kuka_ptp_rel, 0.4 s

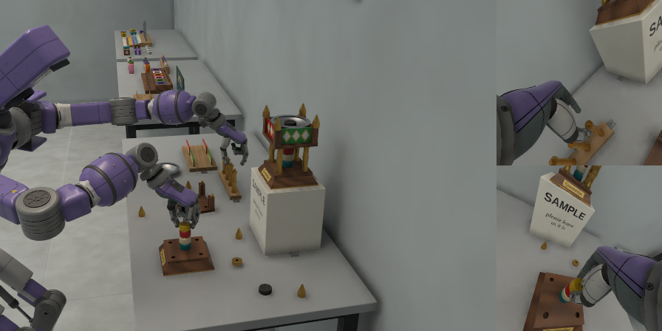R joints 112 27 -74 90 47 -82 63, 641 -61 114, 2 1 -100, 100 -5 2, 15, tips 15 26 124, 15 67 126, 7 45 63, -10 43 56. L joints 116 41 -68 54 65 -65 17, 725 347 133, 0 0 -100, -100 -9 0, 22, tips 15 -21 124, 15 -72 125, 7 -44 74, -10 -40 66. Torso joints 337. Base. Camera 929 -1289 833, -9 91 -40, 99 11 2

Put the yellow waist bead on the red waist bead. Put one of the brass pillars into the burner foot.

R: PTP_REL {A1 0.03, A2 0.03, A3 0.03, A4 0.05, A5 0.04, A6 -0.04, A7 -0.01}
R: GRIP(19.7)
R: SET_thumb({thumb_x -0.2, thumb_y -9.3, thumb_z 1.3})
R: SET_index({index_x -0.7, index_y 9.0, index_z 1.4})
L: PTP_REL {A1 -3.17, A2 0.16, A3 0.16, A4 0.42, A5 -0.93, A6 2.83, A7 0.72}
L: GRIP(14.7)
L: SET_thumb({thumb_x 0.2, thumb_y -2.4, thumb_z -0.6})
L: SET_index({index_x 0.8, index_y 2.9, index_z -0.6})
